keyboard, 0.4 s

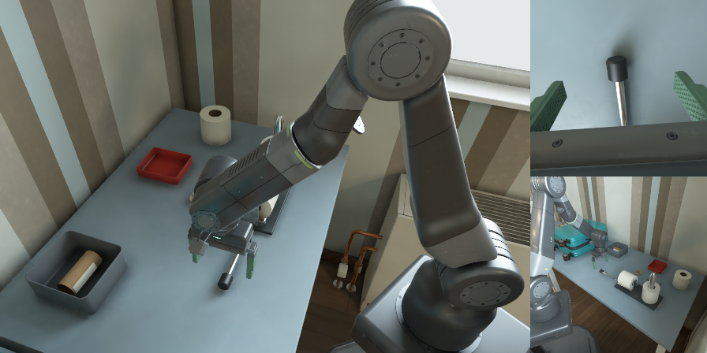R -64 687 482, -2 100 -6, -95 0 30, 110. Camera 1530, 2 67 74, 100 -4 0

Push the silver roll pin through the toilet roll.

> d2 f35 s1 x43
